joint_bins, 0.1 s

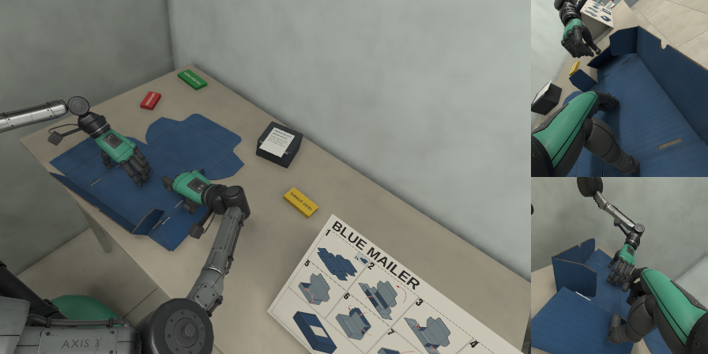R joints 43 43 -57 71 126 -62 -93, 476 -128 67, 2 44 -90, 4 89 44, 28, tips 16 17 107, 16 76 107, 6 44 74, -10 40 67, -21 39 60. L joints 31 22 -34 76 68 -72 -66, 477 82 15, 1 -3 -100, -9 100 -3, 96, tips 15 13 122, 21 -106 124, 4 -107 125, -13 -107 122, -28 -104 102. Torso joints 319. Base. Camera 136 -512 775, 59 25 -76, 52 -84 13

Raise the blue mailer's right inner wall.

129 133 130 133 131 126 130 73 128 128 128 128 128 128 128 128 128 128 128 128 128 128 128 128 128 128 128 128 128 128 239 128 128 128 128 128 128 128 128 128 128 128 128 128 128 128 128 128 128 128
